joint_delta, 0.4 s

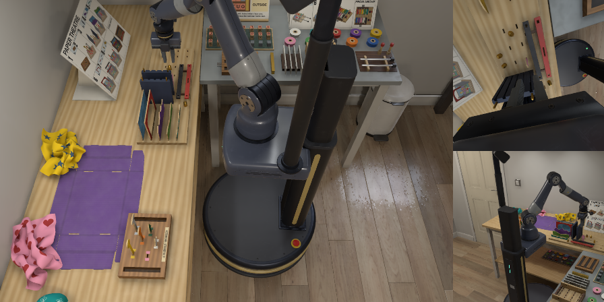R joints 40 42 84 1 54 -134, 425 -304 178, 0 1 -100, -100 -7 0, 22. Torso joints 579. Base. Camera 104 876 1293, 4 -56 -83, -100 -7 0

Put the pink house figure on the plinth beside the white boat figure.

R509580491497425492500 B500500500
